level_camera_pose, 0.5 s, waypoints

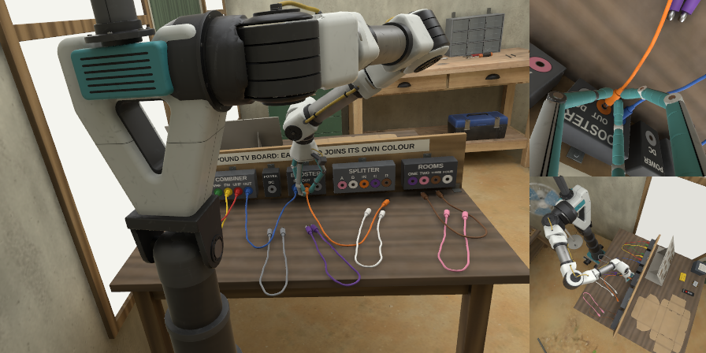R 69 551 1127, -2 96 29, -100 0 -6, 10, tips 0 -15 199, 9 6 198, -7 5 198. Base. Camera 616, -5 40 92, 99 11 0
R517638532498596529400500494010t500500500i500500500m500500500 B500500500

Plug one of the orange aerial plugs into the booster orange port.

R518637534501589545400503494000t500521492i492486495m504485496
